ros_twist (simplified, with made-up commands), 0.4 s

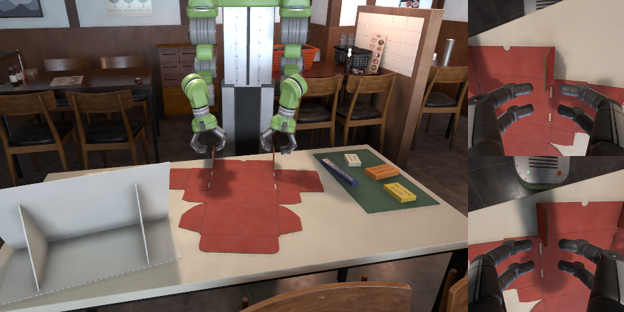R 472 -134 78, 0 21 -98, 1 98 21, 36, tips 18 -26 131, 18 26 131, -18 26 131, -18 -26 131. L 473 108 79, 0 -21 -98, 1 98 -21, 37, tips 18 26 131, 18 -26 131, -18 -26 131, -18 26 131. Base. Camera 1633 5 622, -90 -4 -44, -4 100 -1

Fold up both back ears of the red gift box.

right_twist: {linear: {x: 0.211, y: -0.078, z: -0.047}, angular: {x: 0.00, y: 0.00, z: 0.00}}
right_gripper: {position: 0.035}
right_thumb: {thumb_x: 0.000, thumb_y: 0.000, thumb_z: 0.000}
right_index: {index_x: 0.000, index_y: 0.000, index_z: 0.000}
right_middle: {middle_x: 0.000, middle_y: 0.000, middle_z: 0.000}
right_ring: {ring_x: 0.000, ring_y: 0.000, ring_z: 0.000}
left_twist: {linear: {x: 0.212, y: 0.075, z: -0.045}, angular: {x: 0.00, y: 0.00, z: 0.00}}
left_gripper: {position: 0.037}
left_thumb: {thumb_x: 0.000, thumb_y: 0.000, thumb_z: 0.000}
left_index: {index_x: 0.000, index_y: 0.000, index_z: 0.000}
left_middle: {middle_x: 0.000, middle_y: 0.000, middle_z: 0.000}
left_ring: {ring_x: 0.000, ring_y: 0.000, ring_z: 0.000}
cmd_vel: {linear: {x: 0.000, y: 0.000}, angular: {z: 0.000}}
